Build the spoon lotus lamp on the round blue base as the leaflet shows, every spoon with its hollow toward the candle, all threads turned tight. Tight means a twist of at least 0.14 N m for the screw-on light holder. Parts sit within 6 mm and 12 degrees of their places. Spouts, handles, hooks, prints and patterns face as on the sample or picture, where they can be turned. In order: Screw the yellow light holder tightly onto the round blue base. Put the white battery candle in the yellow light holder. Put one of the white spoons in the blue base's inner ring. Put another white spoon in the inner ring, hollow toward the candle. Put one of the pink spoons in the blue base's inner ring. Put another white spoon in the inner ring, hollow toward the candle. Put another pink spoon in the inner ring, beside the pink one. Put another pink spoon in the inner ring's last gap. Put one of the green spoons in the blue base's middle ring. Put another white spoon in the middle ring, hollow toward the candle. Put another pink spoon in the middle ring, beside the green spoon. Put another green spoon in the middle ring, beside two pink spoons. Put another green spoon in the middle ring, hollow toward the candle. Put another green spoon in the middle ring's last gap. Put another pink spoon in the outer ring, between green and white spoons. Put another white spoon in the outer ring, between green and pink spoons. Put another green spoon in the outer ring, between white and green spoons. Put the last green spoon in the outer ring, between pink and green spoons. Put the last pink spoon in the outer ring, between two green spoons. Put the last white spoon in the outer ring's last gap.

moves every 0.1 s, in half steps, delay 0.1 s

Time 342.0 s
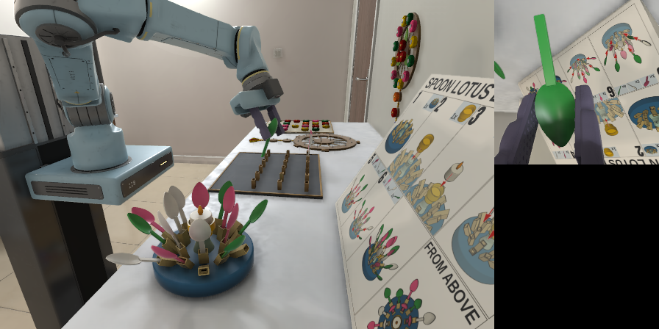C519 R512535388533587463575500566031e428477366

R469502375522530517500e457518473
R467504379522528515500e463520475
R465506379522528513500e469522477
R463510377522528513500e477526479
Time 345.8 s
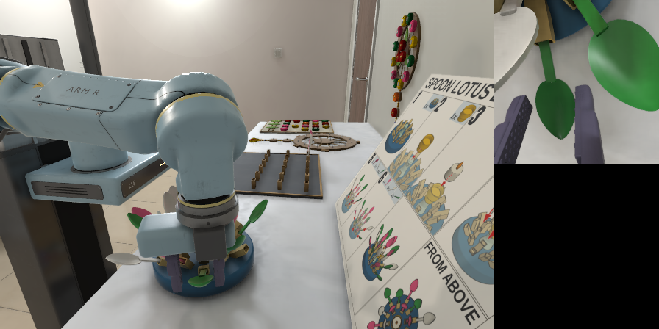C519 R486563321500600504599500515040e410506349

R556438505
R579436522498496500500
R587446536496492500500e583484536
R579458560494488498500
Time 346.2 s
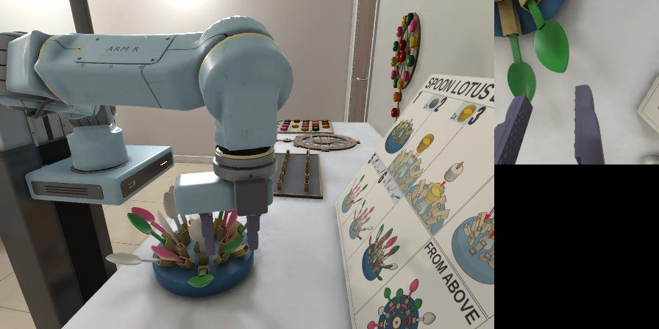C519 R501550325499600502598500518040e426500355

R568468590492482498500
R555472611490476498500
R545480621490472496500e512472514
R535486625490470496500e512476514
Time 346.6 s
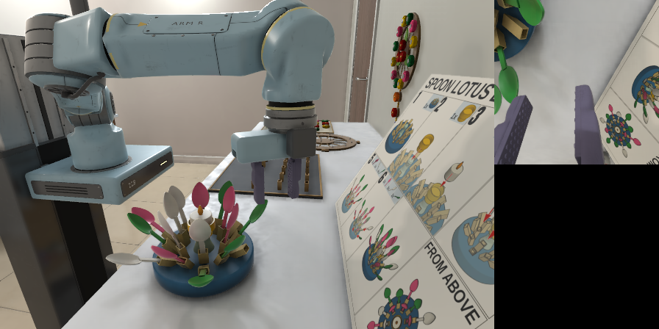C519 R512545344501600497595500532040e431495359

R529490625490470496500e514476516
R527492627490470494500e518476518
R523492627490470494500e523482521
R523494627490470494500
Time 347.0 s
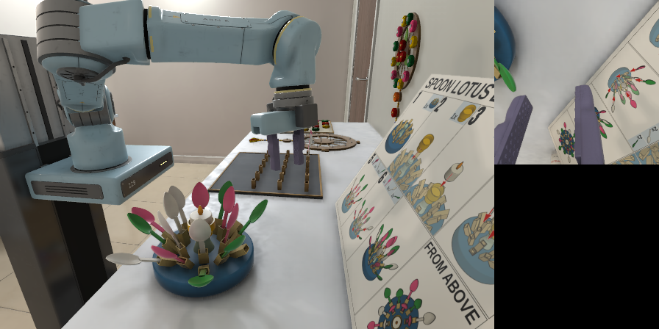C519 R519543371507599489585500553040e434490363

R523496629490470492500
R523496629492470492500e539488533
R525498631492468492500e547498537
R527502629492468492500e553500543
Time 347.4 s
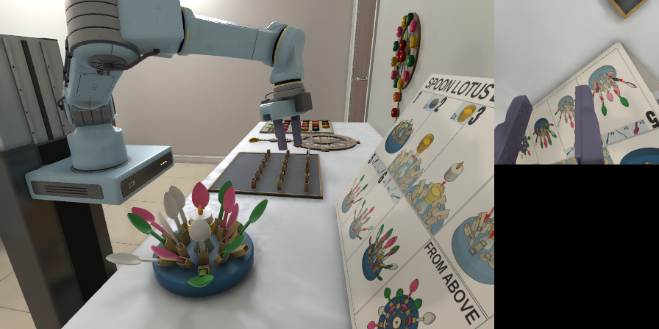C519 R525542403516597484569500573040e445486372

R525504629492470490500e555500547
R527504629494470490500e557504551
R529508627494468490500e559510557
R531510631494468488500e560516562
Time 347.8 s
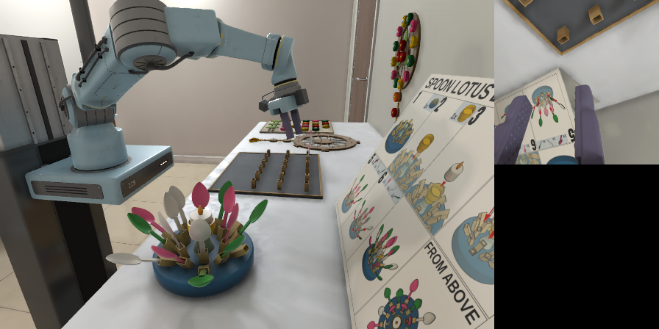C519 R530543431527595484550500587040e457487383

R531512633494468488500e562520568
R531514629496470488500e560524572
R533518627496474490500e558528577
R535520625498480492500e556528585
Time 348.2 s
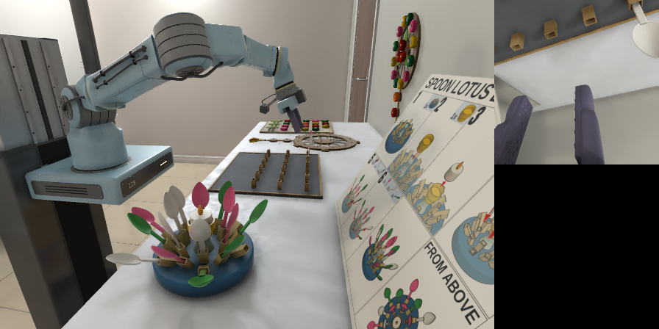C519 R537546459538592488530500596040e470492399

R535522625498484494500e554528595
R533524613500490496500e546530591
R532524595500494496500e536528583
R524522565500498498500e524524563
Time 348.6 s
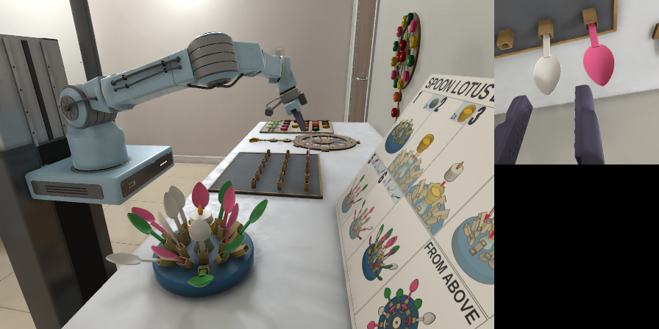C519 R544550481542590491522500598040e479496414

R517518536e515520538
R512512516
hold
hold
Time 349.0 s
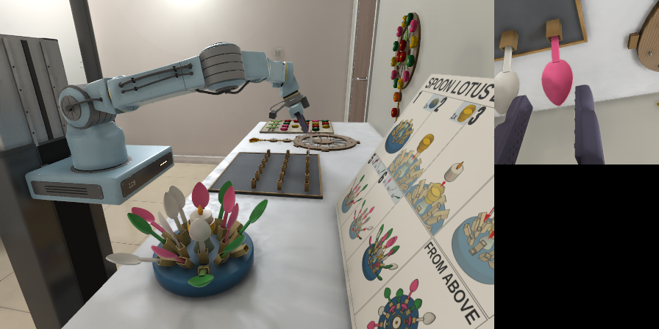C519 R547554489542590491521500598040e483501424

hold
R500502498
R504508498
R508518496502498500500
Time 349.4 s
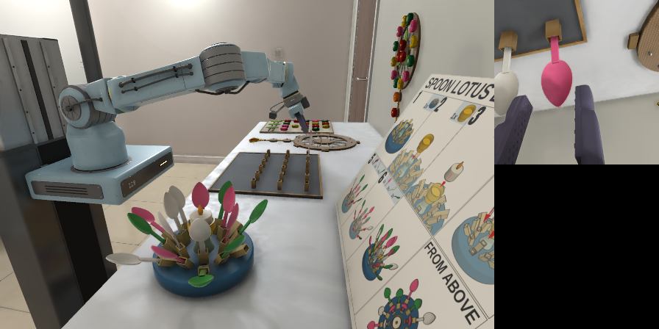C519 R547554489542590491521500598040e483501424

R516534494
R522546493
R518540494
R510526494500500500490
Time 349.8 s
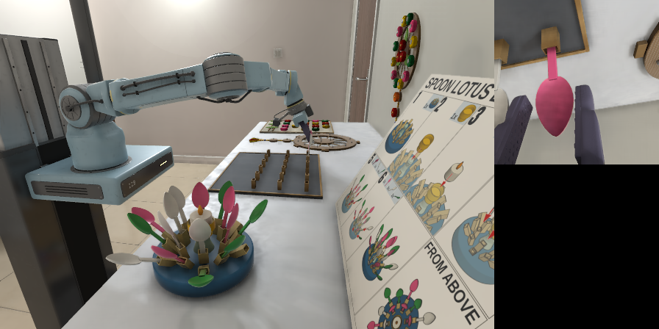C519 R551562487542590492520499598040e484506424

R504512494e500516494
R502504496
hold
R500500498
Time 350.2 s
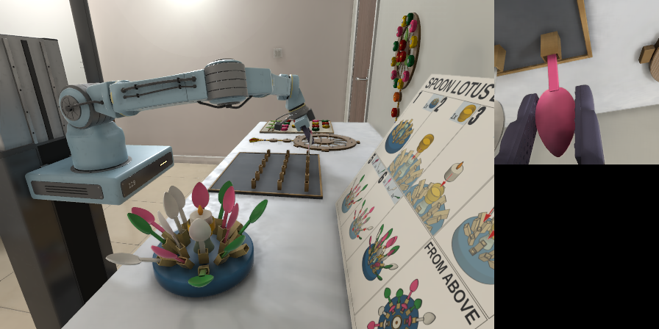C519 R552564486542590492520499598031e484509424

hold
hold
R500484498
R502466498
R496442492
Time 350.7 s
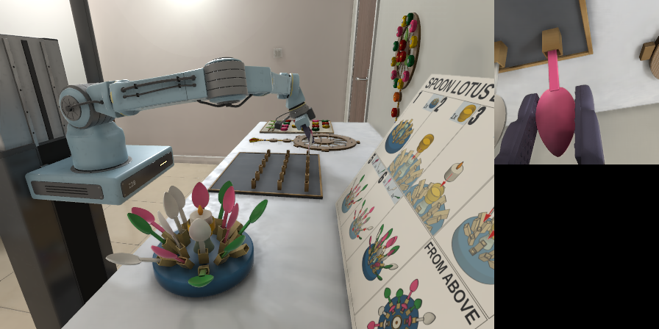C519 R552562486542590492520499598030e484508423

R488428484e486454482
R471428463500496502500e479454457
R457442447500492506500e472458437
R452462421502486514500e464472417
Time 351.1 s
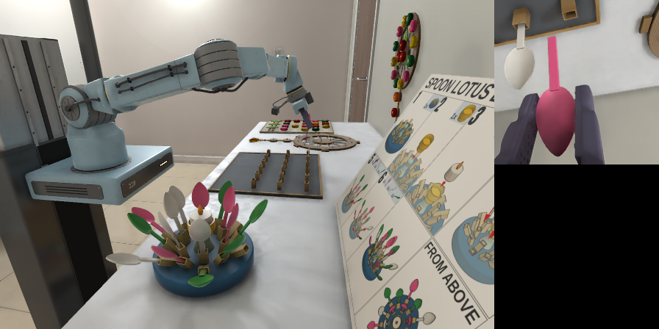C519 R548548481542591493519499598030e481499419

R452482403503480522500e458492403
R455500389503474528500e458508405
R457512389501470532500e458520413
R459520391499470532500e462524427
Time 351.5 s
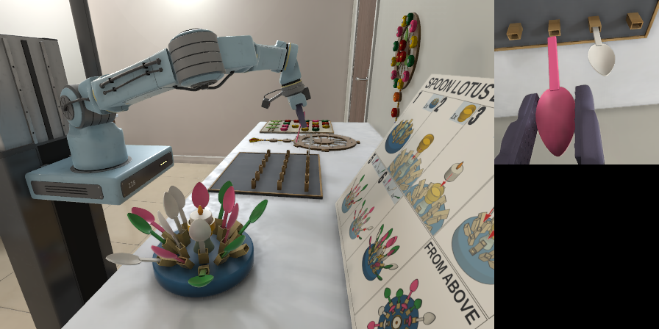C519 R536545457523597501500499600030e470498395

R459522391497470532500e464520437
R459524389495468532500e469522447
R461528391493468532500e469514455
R459530395491470532500e473512463
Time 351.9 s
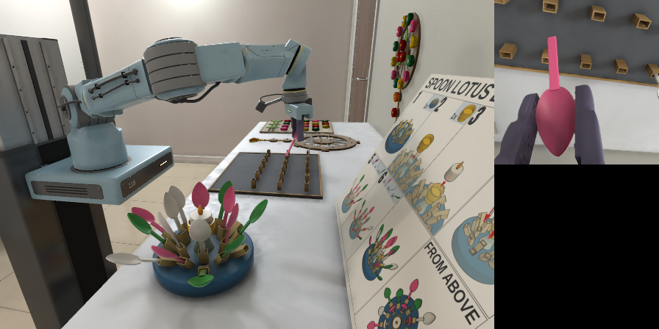C519 R529549436503600501480500598030e464501385

R457528393489470532500e473506467
R455528393487468532500e475504471
R455526397487468530500e475502473
R453524395485470528500e475502473
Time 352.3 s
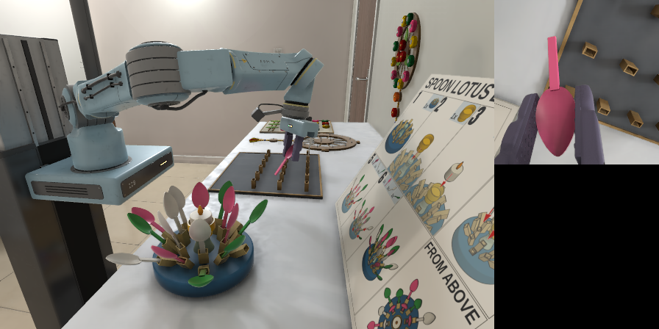C519 R519555413481598491457500590030e458503378

R451522393483472526500e471500471
R451518395485476522500e461502465
R451514393488480516500e457504461
R456510405492488508500e453510459
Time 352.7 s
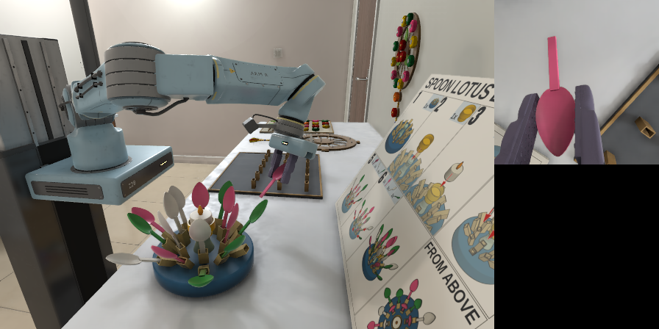C519 R508560390467591477441499580030e452504371

R462506423496496504500e455510463
R471506447
R483506468
R492506488
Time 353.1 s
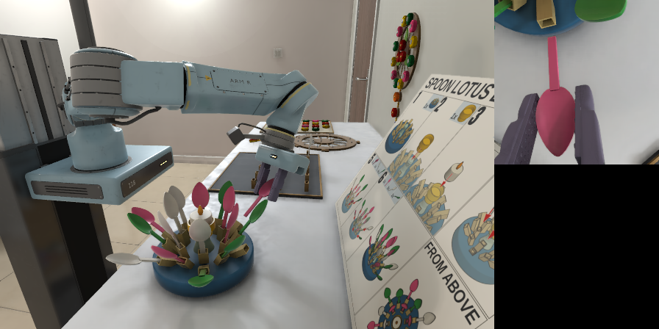C519 R501562375465590473438500578030e441506363

R498502498
hold
hold
R498500498
R496502494
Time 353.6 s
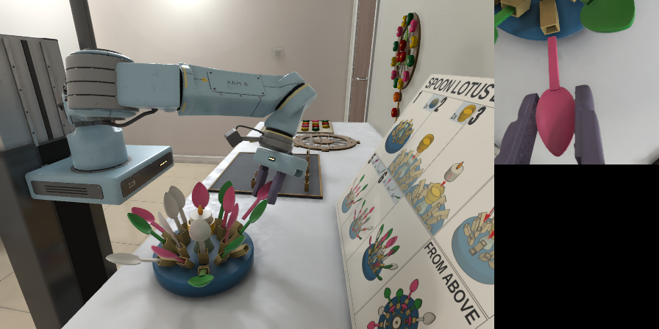C519 R500562374465590473438500578030e441506362

R490508490
R484514488
R480516486
R482514486
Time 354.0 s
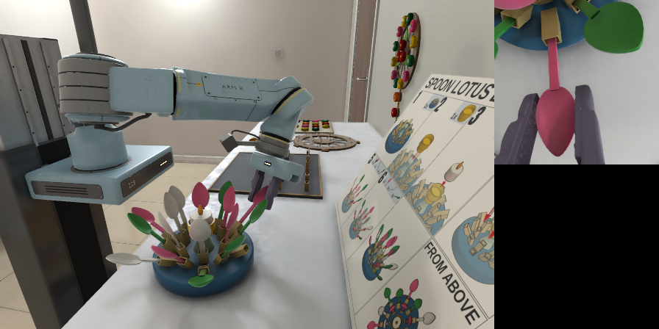C519 R497564372465590473438500578030e438508360

R488510490
R494506494
hold
hold
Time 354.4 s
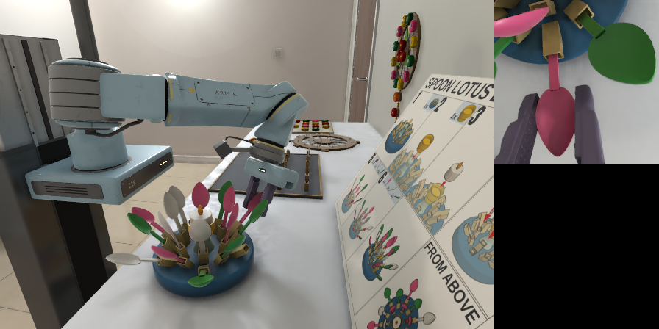C519 R495566370465590473438500578030e436509359

hold
R500500500500498500509
hold
hold
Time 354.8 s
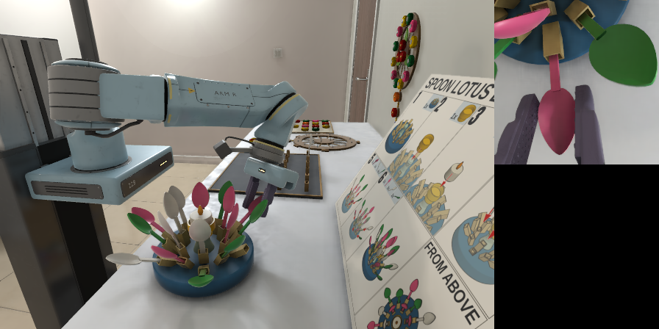C519 R495566370466590473437500578040e436509359

hold
R500498502
R504486510
R509470522e510476510
R521454549502504498500e525462523
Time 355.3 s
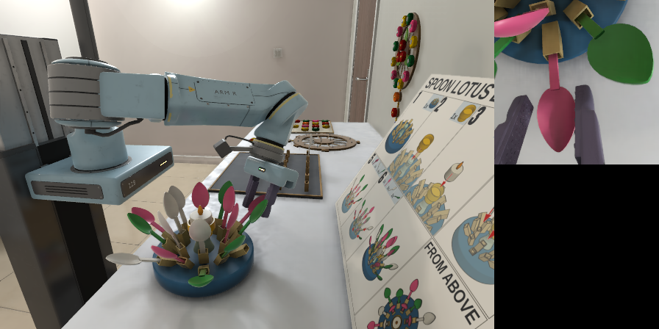C519 R496565371466590473437500578039e436508359

R534442577504508492500e537448535
R545440603512516482500e533458533
R549448615521524471500e523480523
R549462613523530463500e514500510
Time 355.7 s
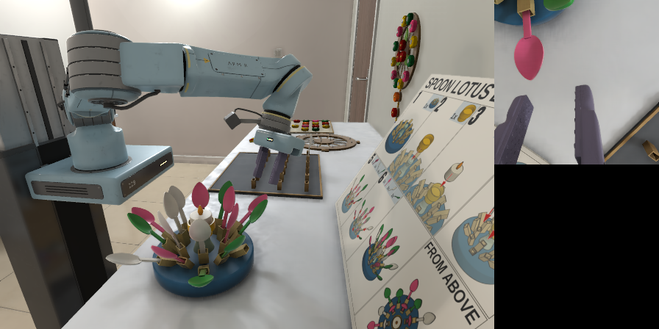C519 R503553386470593479442500582039e442499365

R551470613523532457500e512516504
R551482609523532455500e512532500
R553490611521534451500e516540502
R553500607517534450500e526542511
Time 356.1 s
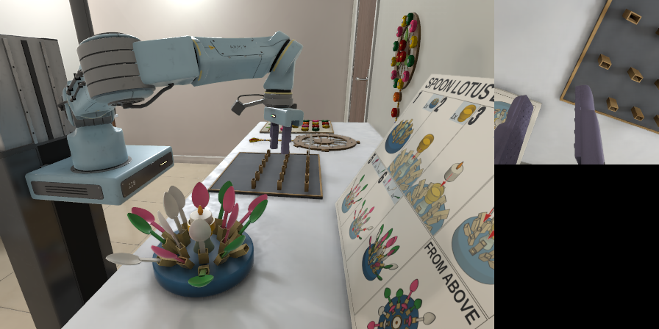C519 R515546413502600500465501594039e447503367

R555506607513534450500e534542519
R555514605509534448500e541538529
R553520605507534448500e549536539
R551524605503536448500e561532556
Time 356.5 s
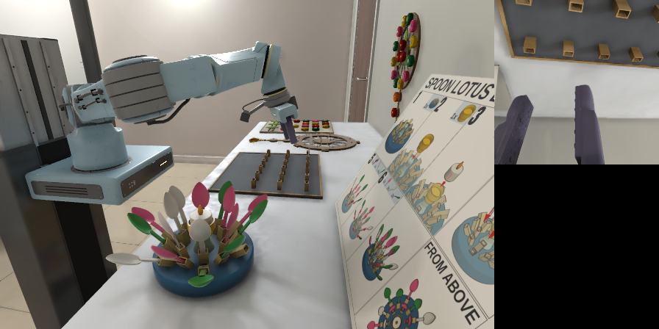C519 R526548436539592503490501599039e456511374

R551528605501534448500e568526572
R547528607497530452500e576524592
R541526609495526458500e577520608
R537522603497520470500e567514608
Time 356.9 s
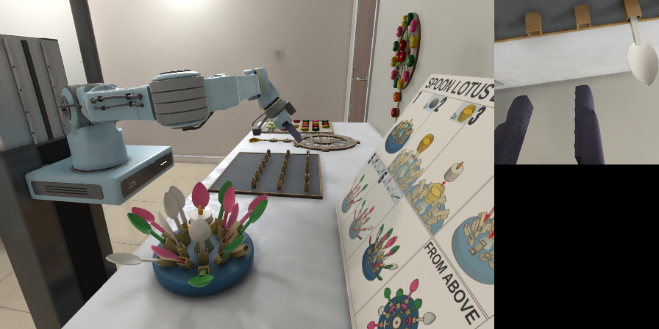C519 R536553456565576492512501599039e467515386

R530516585498510484500e548510587
R525514553498504494500e529512557
R519512524
R510510506
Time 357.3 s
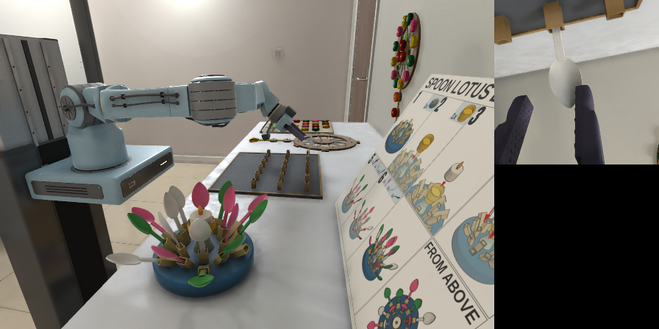C519 R543557474574565483521501598039e479518406

hold
R500500500
hold
R502500500
R506502500
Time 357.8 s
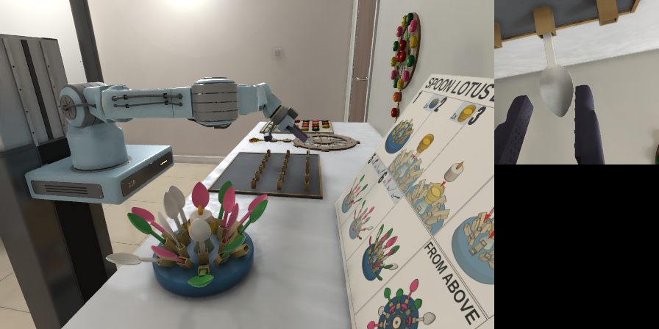C519 R544558475574565483521501598039e479518406

R512506498
R520516495
R526524493502500498500e502526502
R522520495e500528502
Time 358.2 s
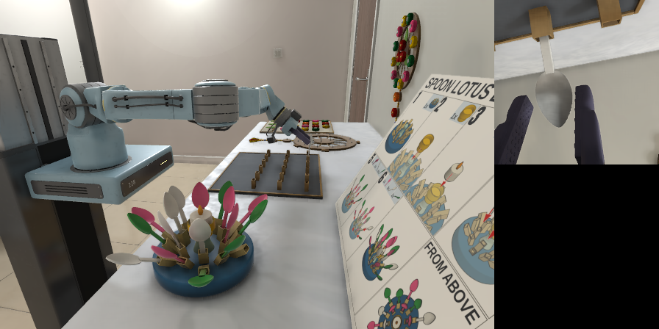C519 R548561474574565484521500598039e479521407

R514512494500500500491
R506504494
R500502494
hold
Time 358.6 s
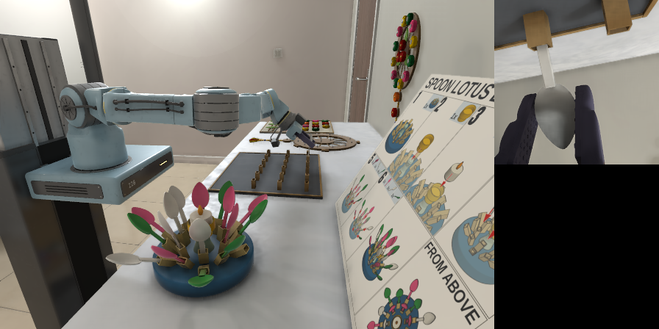C519 R550563473574565484521500598031e479523406

hold
hold
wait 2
R502484500
R502468498
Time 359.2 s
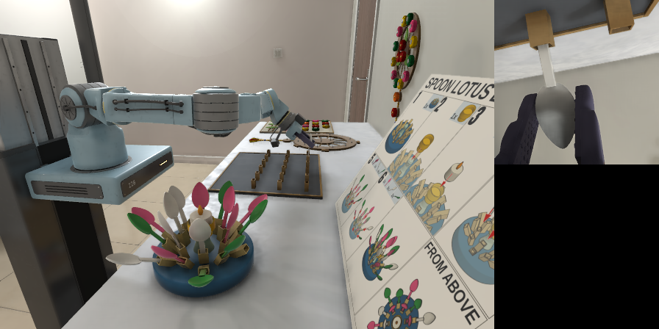C519 R550562472574565484521500598031e479523406

R500454492e496474492
R499452476e490470482
R491462442500500502500e475474451
R480478407502502506500e458486421
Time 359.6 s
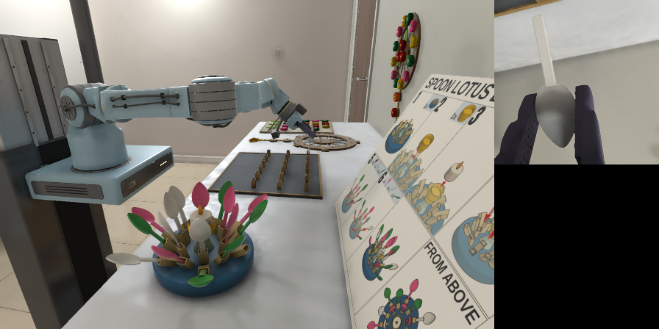C519 R550553469574565484521500598031e478517404

R475492385504502514500e446490409
R471502377505504520500e438496406
R469508373507504526500e434494412
R467510373507506530500e436490424
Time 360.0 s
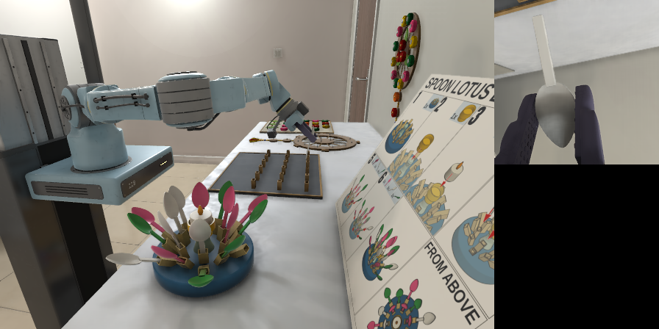C519 R544552444566573484523500597031e467515386

R465508373507506532500e436490432
R465510379509506532500e439498440
R463510375509506530500e437496444
R463512377509506530500e445496455
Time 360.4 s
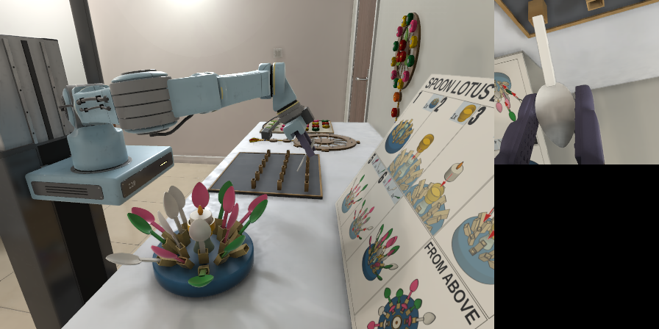C519 R537553417547588487528499596031e453513371

R461512377509506532500e451498463
R461512375509506532500e457498469
R461514375509506530500e459498473
R461514379511504528500e469498479
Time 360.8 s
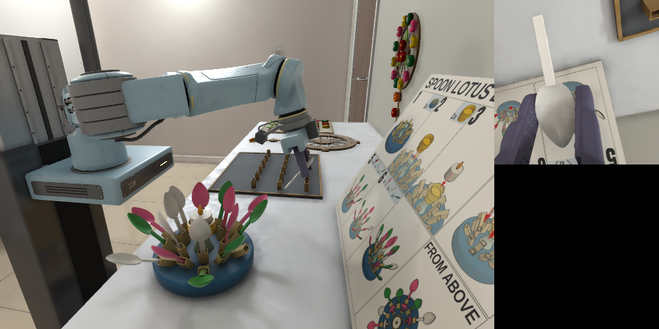C519 R527557387522597493532499595031e440513361

R463514381511504528500e480498488
R463514375509506528500e486504492
R465512379507506524500e492508496
R465510379506504518500
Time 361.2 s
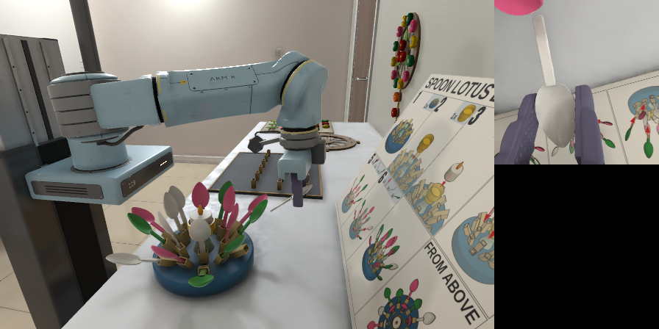C519 R520559364504600500536499593031e436513359

R469510395504502512500
R474506415
R479508445
R483508472
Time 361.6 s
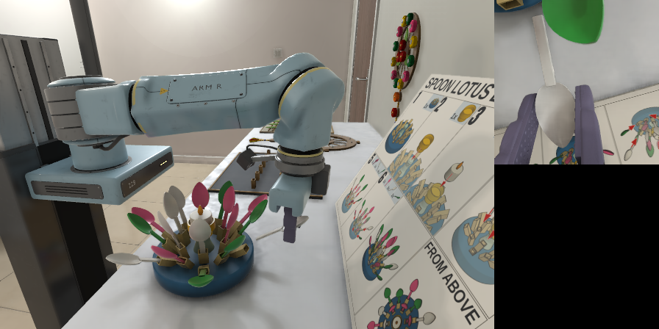C519 R513561342497600503537499593031e435515357

R490504490
hold
hold
hold
R498500502
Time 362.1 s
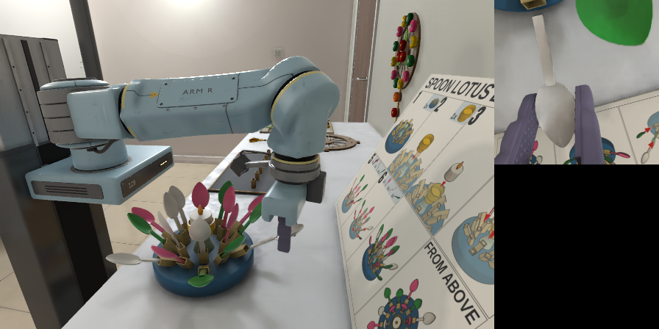C519 R512562340497600502537499593031e433515357

R494502504
R486508504
R480514505
R478516509e472514487
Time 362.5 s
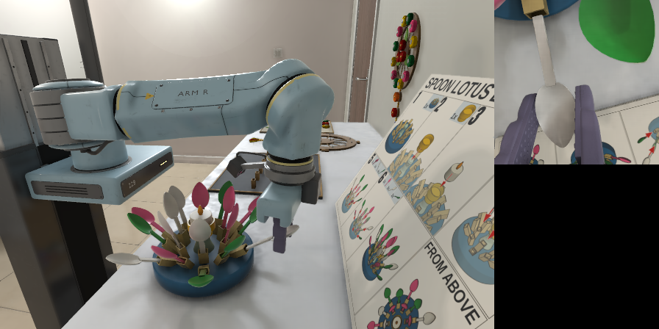C519 R510563341497600502537499593031e431515356

R480514509e476516487
R486510506
R492506502
hold
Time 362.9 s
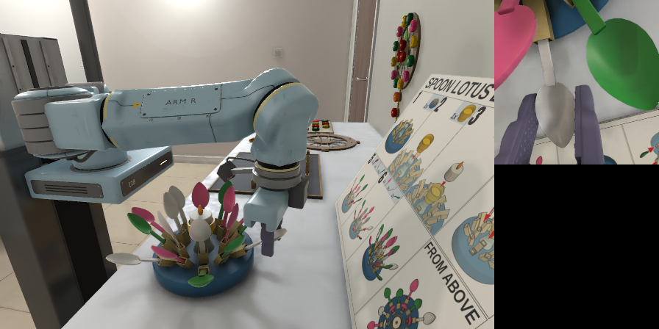C519 R506565343497600502537499593031e426518353

hold
hold
R500500500500500500509
hold
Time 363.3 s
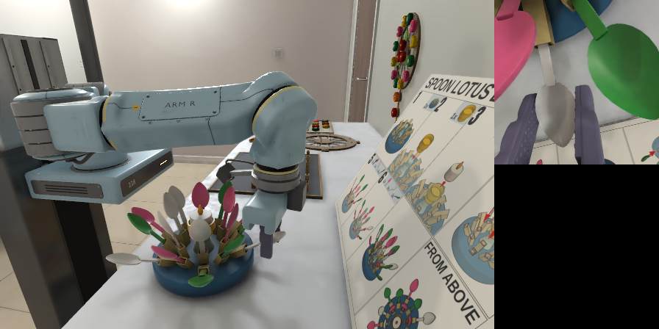C519 R506566343497600502537499593031e426518353

hold
hold
hold
R502490502
R506474504
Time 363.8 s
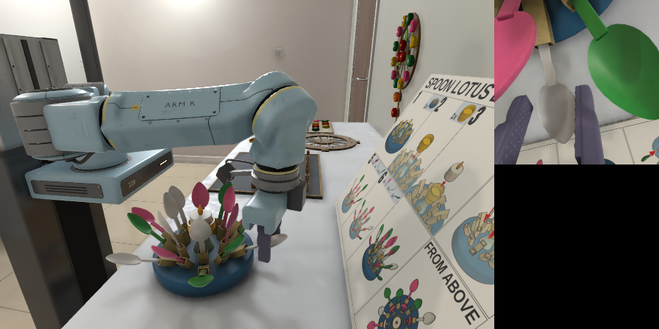C519 R506566343497600502537499593040e426518353

R504450506
R496428504
R470418505500496500500
R440418510500492500500e438446484
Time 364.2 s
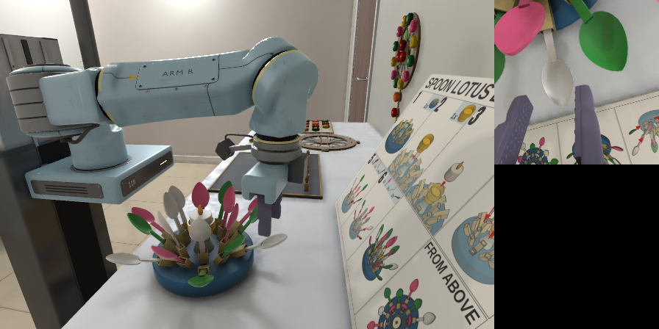C519 R504551344497600502536499593040e424507353

R414424518500490498500
R397434521498490498500
R387442523498490498500e384450485
R385448523500490498500e384462491
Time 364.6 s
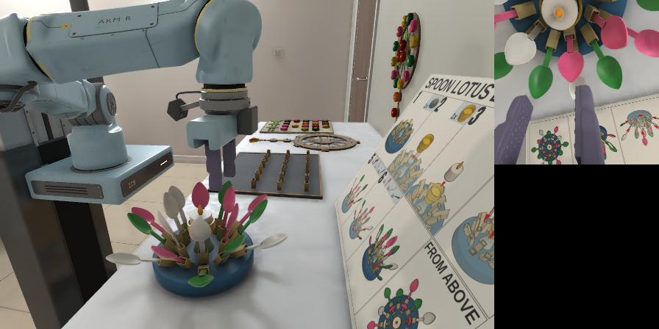C519 R483537348499600500529500596040e403496349

R383452525500490500500e382462499
R381454525500490500500e382462507
R393460523500492500500e392468513
R410466518502494500500
